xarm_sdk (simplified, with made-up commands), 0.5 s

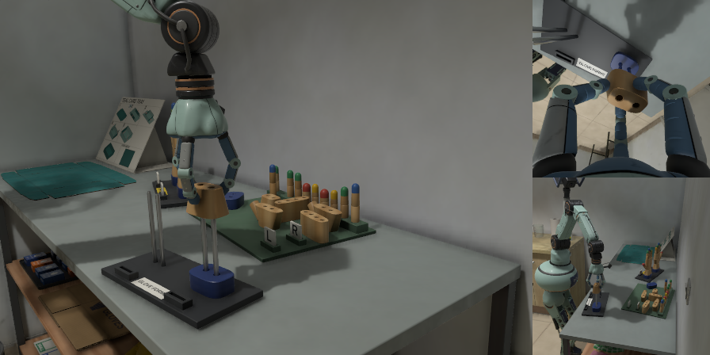R 388 -355 182, 0 0 -100, 13 -99 0, 40, tips 0 -27 145, 25 13 146, -25 13 146. Base. Camera 18 -1014 372, 59 78 -22, 79 -61 -3
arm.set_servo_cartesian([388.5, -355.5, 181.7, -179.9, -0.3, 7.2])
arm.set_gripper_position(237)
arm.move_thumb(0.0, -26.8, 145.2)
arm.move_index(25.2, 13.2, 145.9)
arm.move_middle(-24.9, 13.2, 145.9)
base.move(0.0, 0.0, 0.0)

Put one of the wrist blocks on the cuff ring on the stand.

arm.set_servo_cartesian([388.5, -355.5, 149.7, -179.9, -0.3, 7.2])
arm.set_gripper_position(150)
arm.move_thumb(0.0, -22.8, 143.4)
arm.move_index(14.5, 10.0, 142.8)
arm.move_middle(-13.9, 11.2, 142.9)
base.move(-0.2, -0.2, 0.0)
